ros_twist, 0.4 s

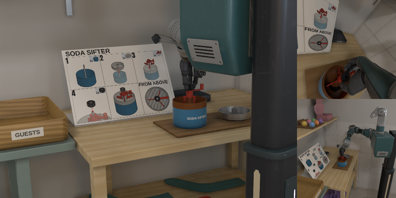R 424 -204 150, 1 1 -100, 43 -90 -1, 34, tips 15 23 124, 23 71 125, 6 72 125, -10 40 66, -22 39 60. Base. Camera -696 827 466, 77 -59 -23, -61 -79 -3

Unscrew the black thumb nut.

twist: {linear: {x: -0.003, y: -0.002, z: 0.001}, angular: {x: -0.01, y: 0.00, z: -0.50}}
gripper: {position: 0.024}
thumb: {thumb_x: 0.000, thumb_y: -0.006, thumb_z: 0.000}
index: {index_x: 0.000, index_y: -0.011, index_z: 0.000}
middle: {middle_x: 0.000, middle_y: -0.010, middle_z: 0.000}
ring: {ring_x: 0.000, ring_y: 0.000, ring_z: 0.000}
little: {little_x: 0.000, little_y: 0.000, little_z: 0.000}
cmd_vel: {linear: {x: 0.000, y: 0.000}, angular: {z: 0.000}}
